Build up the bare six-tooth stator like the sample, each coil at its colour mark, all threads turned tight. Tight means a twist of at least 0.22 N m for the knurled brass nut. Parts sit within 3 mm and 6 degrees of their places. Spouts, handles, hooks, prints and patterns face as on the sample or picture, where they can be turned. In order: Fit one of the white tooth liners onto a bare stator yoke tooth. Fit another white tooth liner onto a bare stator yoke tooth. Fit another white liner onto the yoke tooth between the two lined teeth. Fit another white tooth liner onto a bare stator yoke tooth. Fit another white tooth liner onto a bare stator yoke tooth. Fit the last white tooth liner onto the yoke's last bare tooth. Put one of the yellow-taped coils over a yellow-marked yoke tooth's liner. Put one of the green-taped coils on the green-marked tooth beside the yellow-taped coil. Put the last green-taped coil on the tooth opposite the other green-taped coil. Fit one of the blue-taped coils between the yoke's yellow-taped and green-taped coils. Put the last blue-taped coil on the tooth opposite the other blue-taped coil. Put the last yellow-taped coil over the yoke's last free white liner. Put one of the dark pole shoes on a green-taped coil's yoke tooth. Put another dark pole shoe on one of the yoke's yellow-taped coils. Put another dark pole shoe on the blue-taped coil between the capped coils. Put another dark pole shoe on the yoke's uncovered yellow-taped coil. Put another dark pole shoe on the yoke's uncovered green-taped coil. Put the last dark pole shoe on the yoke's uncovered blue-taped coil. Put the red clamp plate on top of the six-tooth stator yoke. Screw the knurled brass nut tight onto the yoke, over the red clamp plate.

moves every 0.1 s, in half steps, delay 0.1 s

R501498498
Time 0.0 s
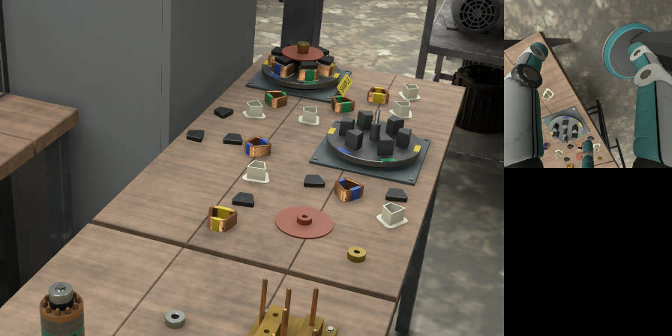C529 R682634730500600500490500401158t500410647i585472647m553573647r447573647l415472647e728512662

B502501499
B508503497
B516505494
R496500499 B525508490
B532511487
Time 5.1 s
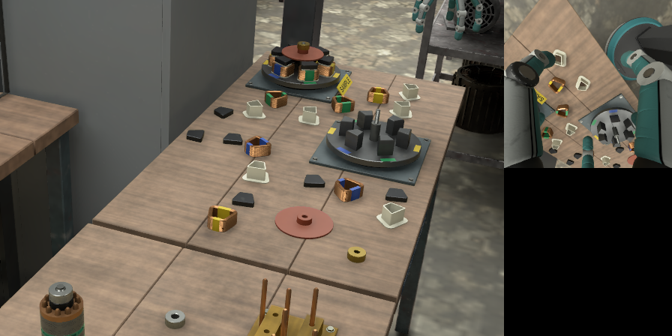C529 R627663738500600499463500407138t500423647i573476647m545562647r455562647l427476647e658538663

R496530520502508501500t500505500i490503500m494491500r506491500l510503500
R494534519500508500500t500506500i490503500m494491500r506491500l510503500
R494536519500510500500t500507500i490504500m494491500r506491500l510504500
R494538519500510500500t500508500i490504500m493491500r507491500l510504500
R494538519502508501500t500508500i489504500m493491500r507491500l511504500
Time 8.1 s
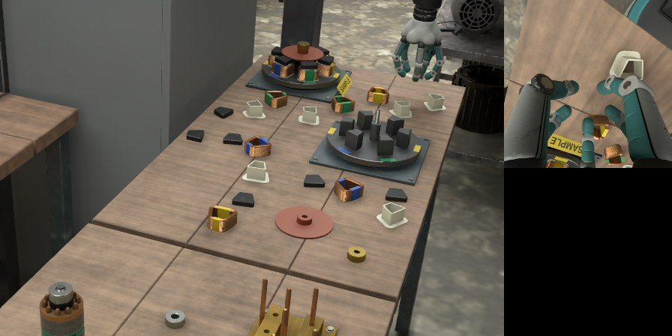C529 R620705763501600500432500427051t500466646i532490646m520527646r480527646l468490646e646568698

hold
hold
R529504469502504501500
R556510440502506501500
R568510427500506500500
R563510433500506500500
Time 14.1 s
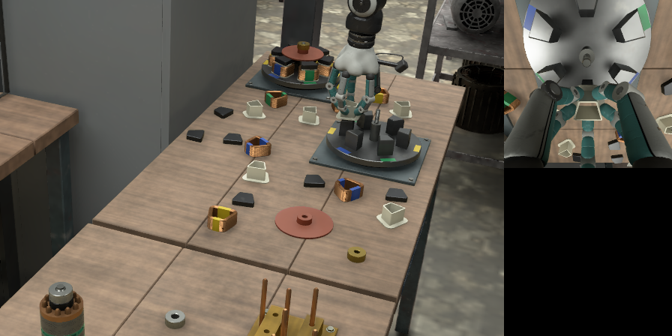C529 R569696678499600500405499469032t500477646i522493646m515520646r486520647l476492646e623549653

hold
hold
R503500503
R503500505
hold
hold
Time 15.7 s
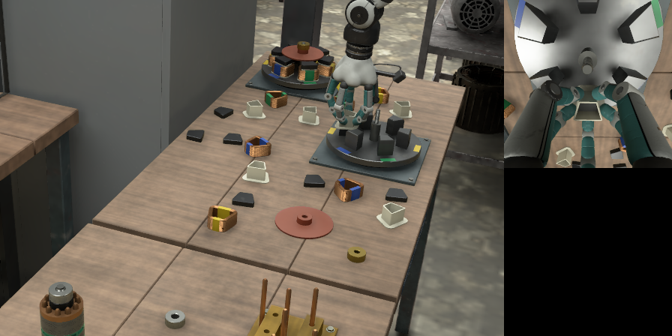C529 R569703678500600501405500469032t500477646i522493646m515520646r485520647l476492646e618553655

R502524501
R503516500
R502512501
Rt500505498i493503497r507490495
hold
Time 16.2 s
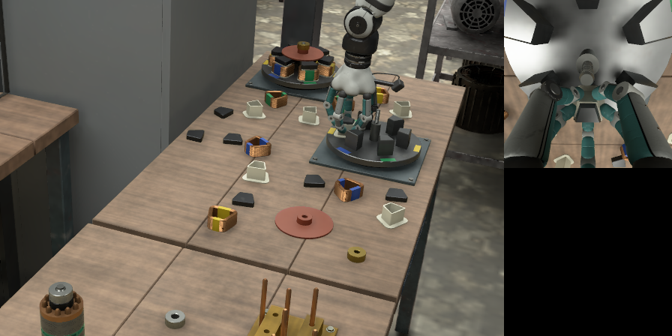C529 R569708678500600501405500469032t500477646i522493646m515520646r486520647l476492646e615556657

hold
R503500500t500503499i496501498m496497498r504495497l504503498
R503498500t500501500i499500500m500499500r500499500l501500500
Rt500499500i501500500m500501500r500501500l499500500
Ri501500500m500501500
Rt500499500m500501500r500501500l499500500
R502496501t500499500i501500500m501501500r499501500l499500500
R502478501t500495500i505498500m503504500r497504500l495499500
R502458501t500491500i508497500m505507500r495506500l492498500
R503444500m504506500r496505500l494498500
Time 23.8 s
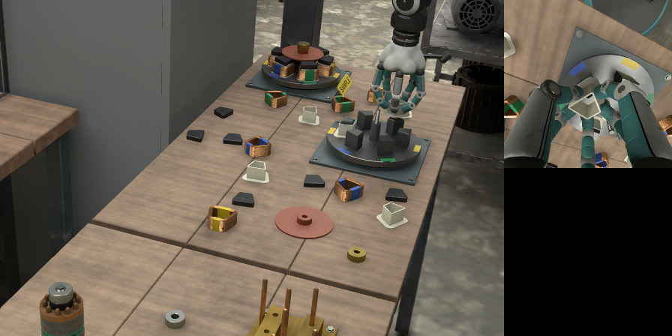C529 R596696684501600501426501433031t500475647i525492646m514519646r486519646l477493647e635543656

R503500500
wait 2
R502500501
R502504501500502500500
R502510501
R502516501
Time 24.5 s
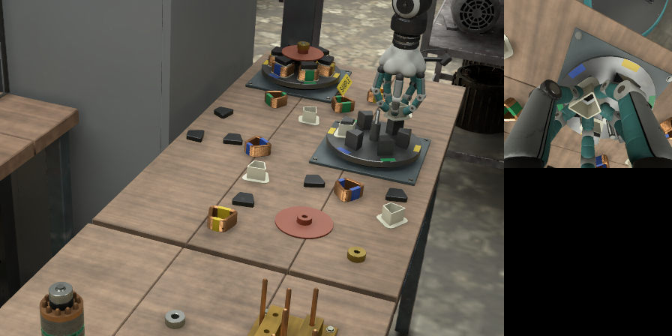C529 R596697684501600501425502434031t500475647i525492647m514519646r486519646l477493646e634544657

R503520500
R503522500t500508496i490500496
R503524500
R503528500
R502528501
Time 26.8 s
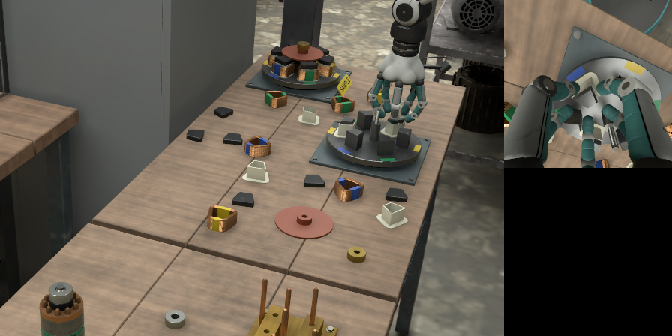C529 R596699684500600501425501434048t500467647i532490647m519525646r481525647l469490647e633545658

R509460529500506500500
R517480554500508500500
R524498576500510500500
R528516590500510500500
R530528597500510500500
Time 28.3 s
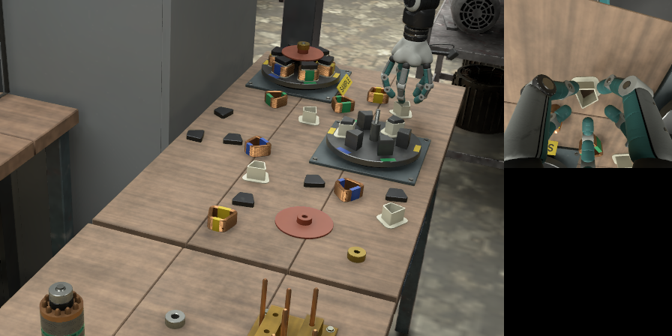C529 R610708731500600499413500450051t500467647i532489647m520527646r480527647l468490647e638559686

hold
hold
hold
R501498496
hold
R501498498
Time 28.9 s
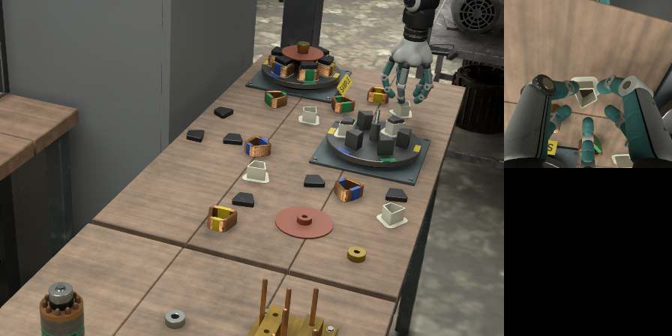C529 R610708731500600500413500450051t500467647i532489647m520527646r480527647l468490647e638558685

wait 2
R501510498
R501524498
R501530498
R503528500t500502500i498501500m499499500r501498500l502501500
R501522498t500502499i498501499r502498499l502501499
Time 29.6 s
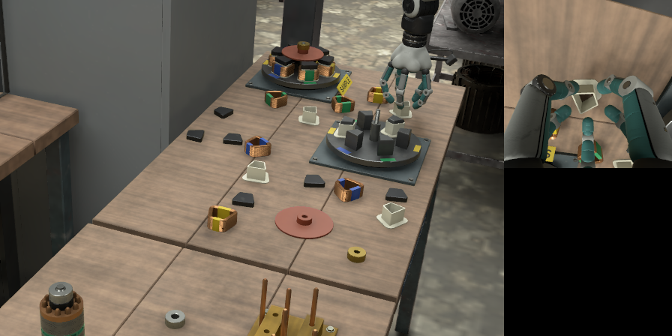C529 R610712731500600500413500450051t500467647i532489647m520527646r480527647l468490647e636561688

R501514498502502501500t500505498i493502497m496494498r505494497l507502497
R501506498t500502500i498501500m499498500r501499500l502500500
Rt500501500i498501500m499498500r501498500l502500500
Rt500504499i495502498m497496498r503495498l505502498
Rt500501501i499500501m499499501r501499501l501500501
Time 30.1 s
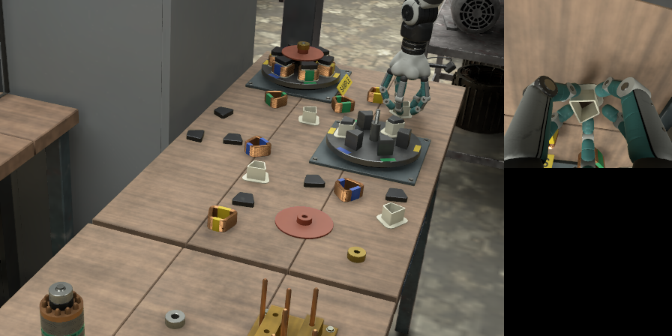C529 R610716731500600500413500451043t500470646i528491646m518524646r483524646l471491646e635564689

Rt500503501i498501501m498498501r502498501l502501501
Rt500498501i499500502m499499502r498503502l501500502
Ri496501500m497496500l504501500
Ri495501500m497496500r498502500l505502500
Ri495501500m497495500l505502500
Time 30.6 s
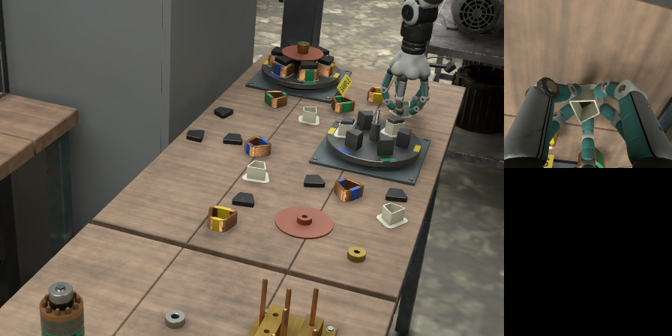C529 R610716731500600500413500451039t500471647i525492647m515521647r483523647l475492647e635564689

Rt500501499i499500499m499498499r501498499l501501499
Rt500505499i495502497m496495497r505494498l506502497
Rt500507498i491503495m494492495r507491496l510503495
Rt500506498
Rr503494497
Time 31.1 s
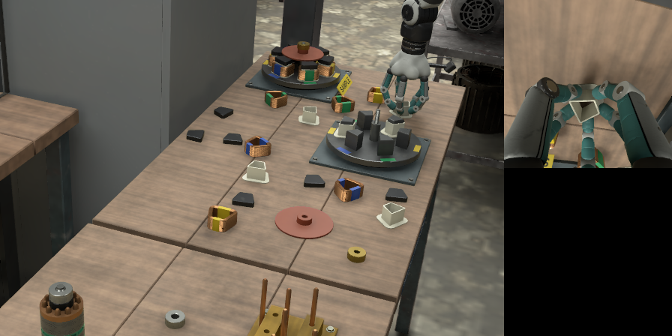C529 R610716731500600500413500451034t500473646i522492646m513519647r486521646l476492647e635564689

hold
R501490498
R501478498
R498464493
R495456485
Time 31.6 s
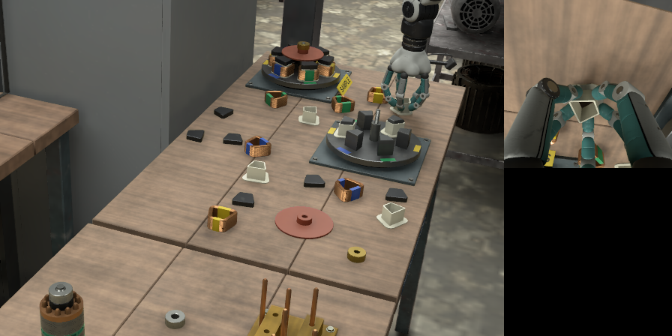C529 R610713731500600500413500451033t500474646i522493646m513518646r486520645l476492647e636562688

R482452469
R468452451
R458454438500498500500
R455458430
R454464427
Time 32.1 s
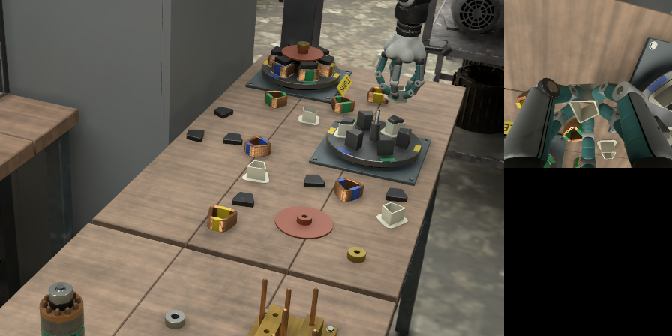C529 R601701719500600500413500450033t500474646i522493646m513518646r486520645l476492647e636553677

R453468429500500500500
R452474430502500501500
R453480429
R455488430
R456496434
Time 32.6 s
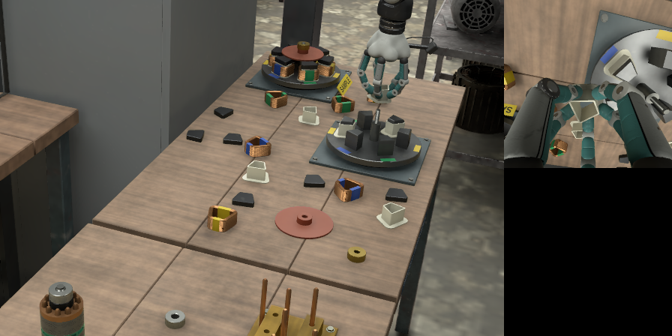C529 R588694699500600502413501450033t500474646i522493646m513518646r486520645l476492647e633547663

R466504447
R479512466
R489512482
R497506495
Rm496493496r502495498l510504495
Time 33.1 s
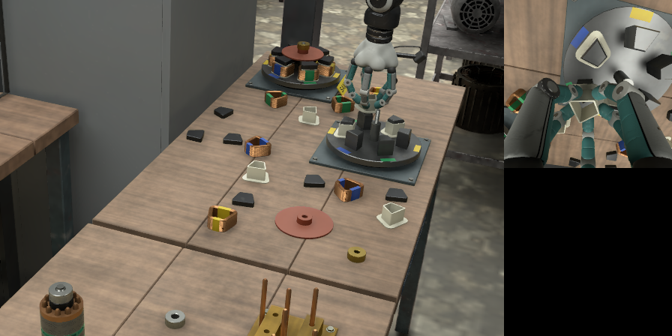C529 R580696689500600502413501450033t500474646i522493646m513518646r486520645l476492647e628548658

hold
hold
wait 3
R504498501
hold
hold
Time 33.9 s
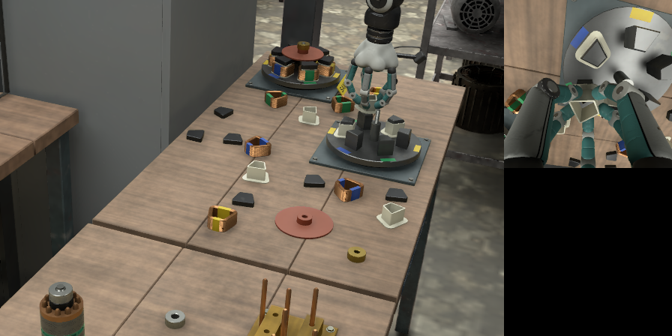C529 R581696689500600501413500450033t500474646i522492646m513518646r486520645l476492647e628548659

hold
R500502500
R500506500503502500500
R500512500
R501516498
R503520500
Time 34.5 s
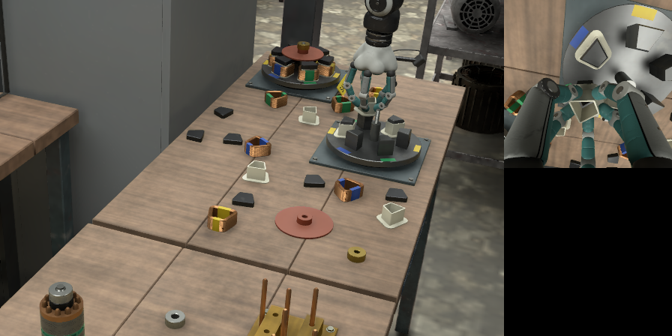C529 R580698689500600502413501451033t500474646i522492646m513518646r486520645l476492647e627549659

R503522500
R503526500
R502528501
R502526501i493502497m495494497r501494498
R503522500
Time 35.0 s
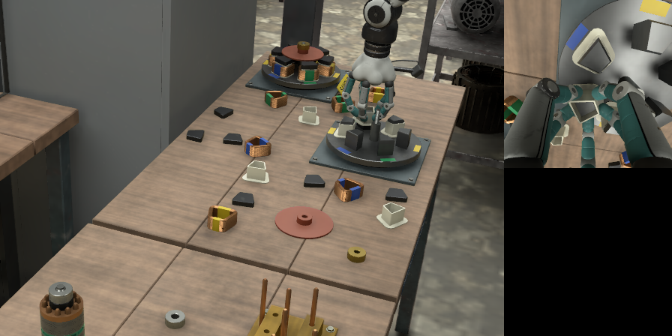C529 R580705689500600502413501451032t500474646i522493646m513518646r486520645l476492646e623552661

R503518500
R502512501
R502506501
hold
hold
Rt500502499i496501499m498497499r501497499l505502498
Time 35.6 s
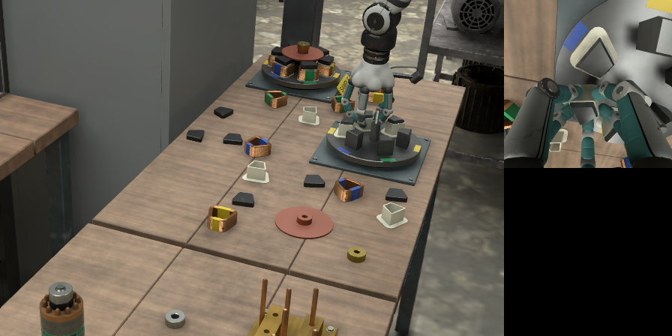C529 R580708689500600503413501451033t500474646i522492646m513518646r485520645l476492647e620555663

R503498500t500499500i499500500m500499500r500499500l501500500
Ri501500500m500501500r500501500l499500500
Rm500501500r499501500
Rt500499500i501500500m501501500l499500500
R502496501i501499500m501501500r499501500
R502478501t500495500i505498500m503504500r497504500l495498500
R502458501t500494500i508497500m505507499r496505500l493498499
R503444500m505507500l494498500
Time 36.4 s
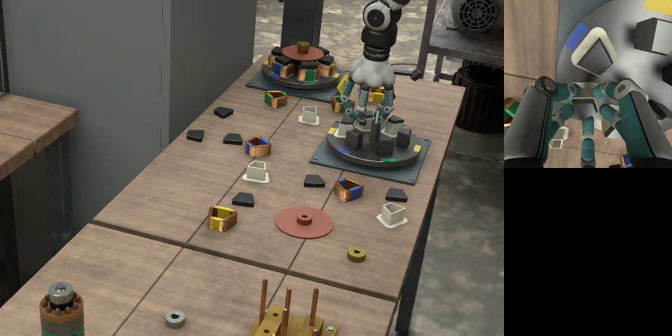C529 R580705689500600503413501451041t500470646i525491646m515522646r483523646l472491647e622554662

R502440501500502500500t500498501r498503501l497499500
R495446506500508500500i503500501
R483458514497514500500
R464476527497520500500
R448494540500524500500
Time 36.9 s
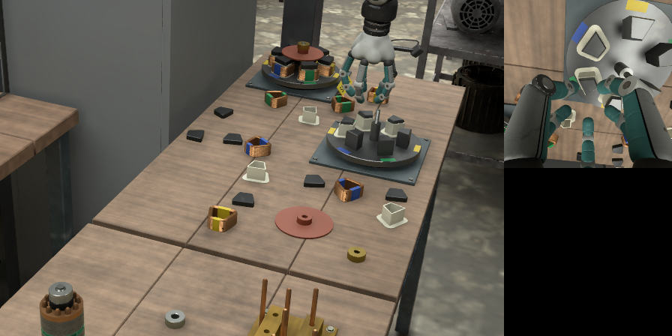C529 R577691691500600502409500458051t500466647i532490647m520527646r481527647l468490647e629547658

R439514547500526500500
R434526549499528502500
R434534549499528502500
R437540549499526502500
R439544547499526502500
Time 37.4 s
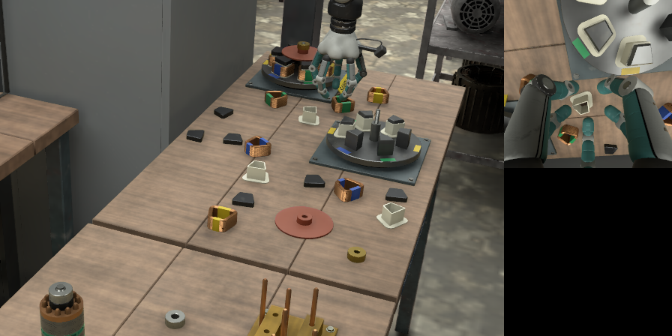C529 R560698704500600501402501483051t500466647i532490647m520527646r481527647l468490647e619558665

R442542543500526503500
R458536530502522501500
R477528517500518500500
R492514506
hold
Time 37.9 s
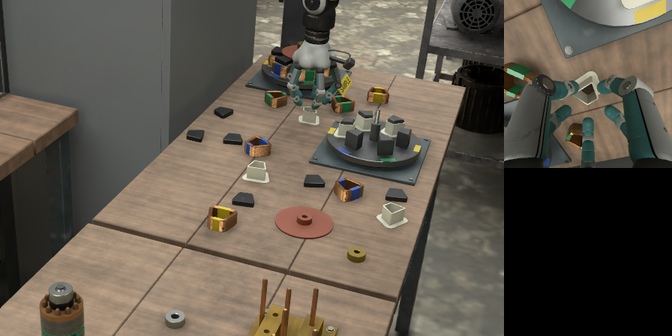C529 R548708712501600500400501503051t500466647i532490647m520527646r481527647l468490647e609573672

hold
hold
R500510500
R500522500
R502530501
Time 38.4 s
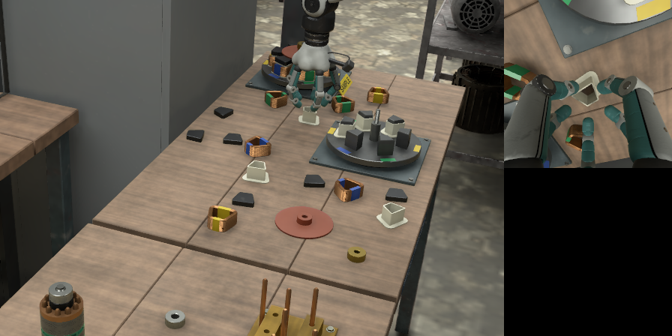C529 R548710712500600500400500503051t500466647i532490647m520527646r481527647l468490647e608574673

R503530500t500502500i497501500m499499500r501498500l502501500
R503522500t500502499i497501499r501498499
R501514498t500505498i493502497m496494498r504494498l507502498
R501506498t500502500i498500500m499498500r501498500l502501500
Rt500501500i497501499m499498499r501498499l503501499
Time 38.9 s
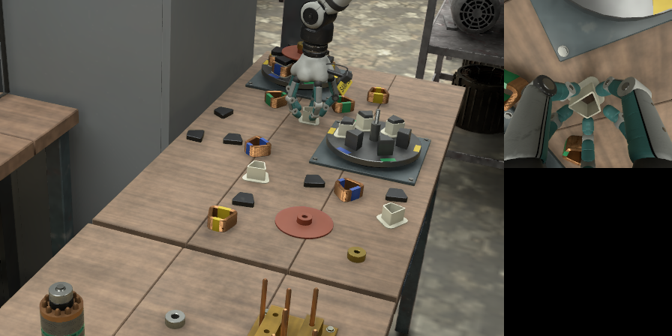C529 R548716713500600500400500503044t500470646i528491645m517524646r483524646l472491646e606579674

R503498500t500504499i494502498m497496498r503495498l506502498
Rt500501501i500500501m499499501r500500501l501500501
Rt500503501i498500502m499499502r501499502l502501502
Rt500503501i503499502m499499502r501499502l497499501
Rt500505500m498497500r503497500
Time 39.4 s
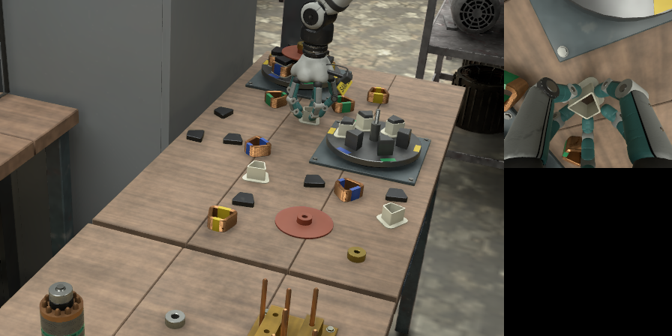C529 R548716713500600500400500503039t500473647i526491647m516523647r484522647l474492647e606579674

Rt500505500m497495500r503496500
Rt500505500m497496500r503496500
Rt500502499i496501499m498498499r502497499l503501500
Rt500505497i491503497m496494496r504494496l508502498
R502498501t500507496i489503496m494492495r506492495l510503497
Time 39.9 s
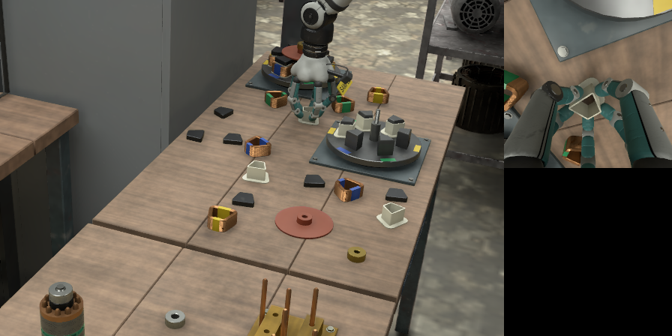C529 R548716713500600500400500503033t500476647i527491647m515520647r486520647l473491646e606579674

R502486501i492502496
R504472498i493502497m495494496l506502497
R509458492502504501500
R520450483500506500500
R536444470500506500500
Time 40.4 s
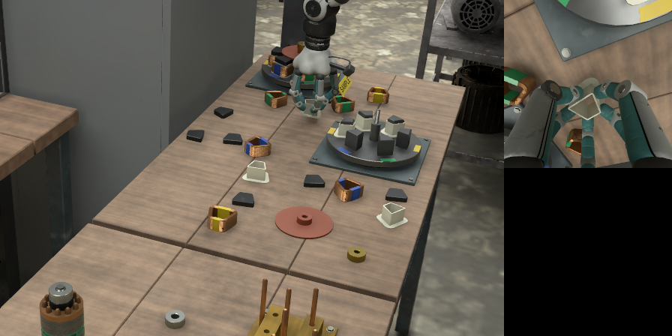C529 R549710712500600500400500505031t500476647i524492646m514519646r486519646l476493646e608575673

R551442459500508500500
R558440450498510499500
R564442447498510499500l505500498
R565446445498508499500
R565450445498508499500
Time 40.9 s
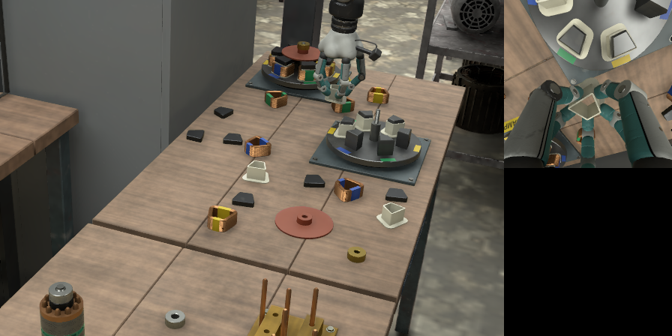C529 R563694699500600500401500513031t500476647i524492646m514519646r486519646l476493646e619557664

R564456447498508499500
R564464447498508499500
R564474447498510499500
R564486447500510497500i494500498m496494497
R564502447500508497500
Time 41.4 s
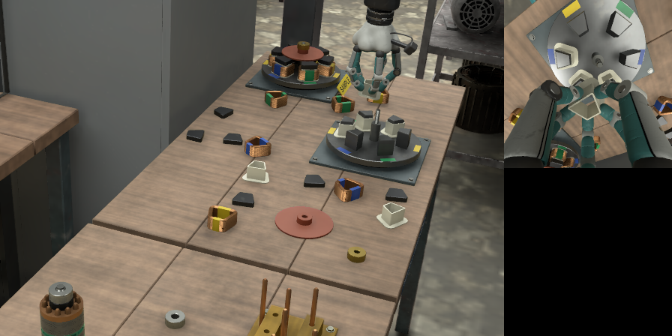C529 R581685684500600500402500521031t500476647i524492646m514519646r486519646l476492646e634543653

R564516447500508500500
R561530450500510500500
R557542454498508499500
R541544467498506499500
R524538481498506499500
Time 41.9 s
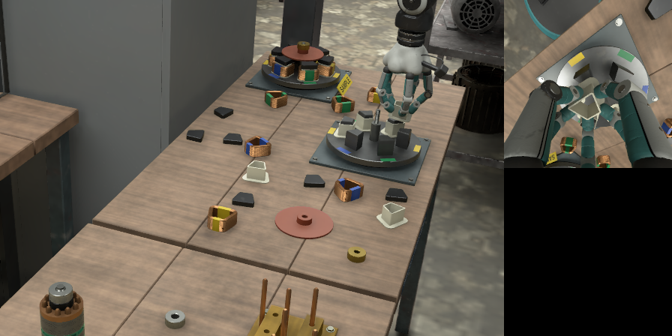C529 R597692670501600500404501529031t500476647i525492646m514519646r486519646l476492646e639539648

R512522492
hold
hold
hold
R503502500500502500500
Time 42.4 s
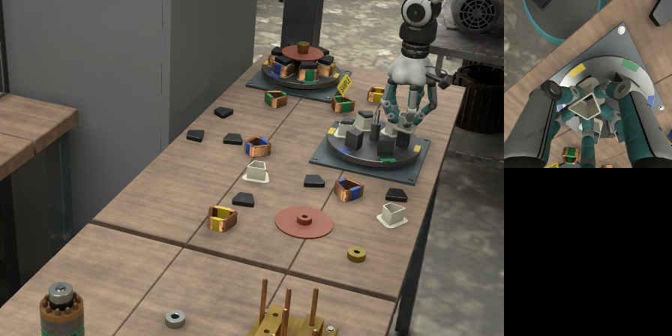C529 R599696668502600499405502531031t500476647i525492646m514519646r486519646l476492646e635541650

R503506500500504500500t500508496l506499498
R503510500
R503514500
R503520500
R502524501
